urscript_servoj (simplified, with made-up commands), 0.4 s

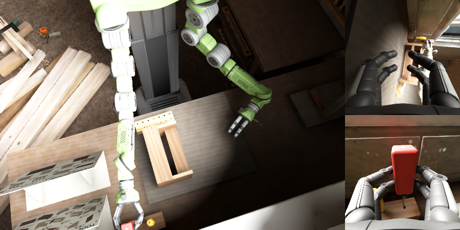R joints 13 22 37 45 14 -27 90, 842 -367 1053, 97 -18 -16, -18 -98 1, 35, tips 19 -22 145, 18 28 147, -18 28 147, -18 -22 144. L joints 33 -12 70 23 111 -108 116, 567 218 899, 51 -83 -24, 12 -21 97, 23, tips 19 19 147, 18 -20 146, -18 -19 146, -18 19 147. Torso joints 678. Base. Camera 898 -183 2208, -37 10 -92, 31 95 -2
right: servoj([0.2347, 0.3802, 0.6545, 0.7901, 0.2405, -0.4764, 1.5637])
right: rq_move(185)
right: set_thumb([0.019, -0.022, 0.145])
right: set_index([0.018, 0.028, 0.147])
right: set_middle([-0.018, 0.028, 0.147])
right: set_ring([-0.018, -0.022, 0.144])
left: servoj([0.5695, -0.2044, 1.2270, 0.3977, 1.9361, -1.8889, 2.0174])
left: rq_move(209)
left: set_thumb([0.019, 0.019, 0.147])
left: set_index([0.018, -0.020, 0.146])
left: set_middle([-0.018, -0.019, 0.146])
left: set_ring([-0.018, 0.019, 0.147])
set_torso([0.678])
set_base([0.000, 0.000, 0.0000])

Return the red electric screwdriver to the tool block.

right: servoj([0.2392, 0.3779, 0.6159, 0.7794, 0.2525, -0.4161, 1.5190])
right: rq_move(215)
right: set_thumb([0.019, 0.014, 0.125])
right: set_index([0.018, -0.027, 0.112])
right: set_middle([-0.019, -0.026, 0.112])
right: set_ring([-0.019, 0.026, 0.112])
left: set_thumb([0.019, 0.020, 0.147])
left: set_index([0.018, -0.020, 0.147])
left: set_middle([-0.018, -0.020, 0.147])
set_base([0.000, 0.000, 0.0003])
